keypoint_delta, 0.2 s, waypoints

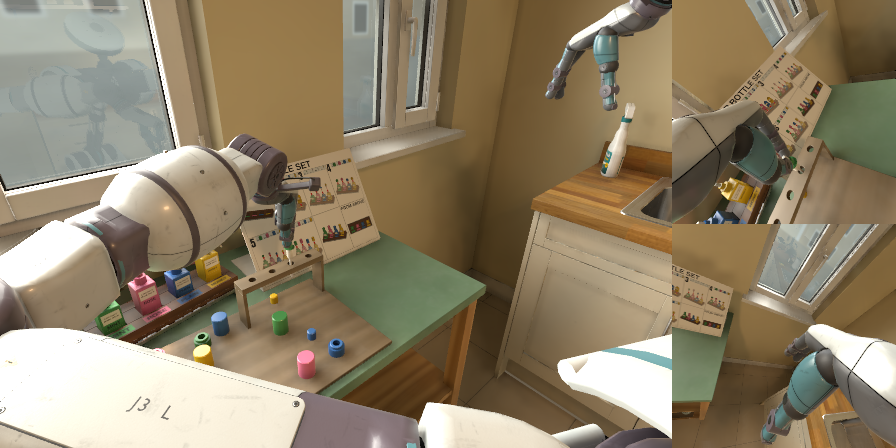R 499 135 814, 0 100 0, -24 0 97, 119, tips 21 -14 152, 30 130 154, 6 130 155. L -116 417 744, 0 100 7, -2 7 -100, 0, tips 21 -45 153, 25 -67 154, 9 -54 83. Base. Camera 1455, -1 46 89, 100 2 0

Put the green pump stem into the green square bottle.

R500500500 L486456496501499498501499498t501492497i501508497m500500497 B500500500
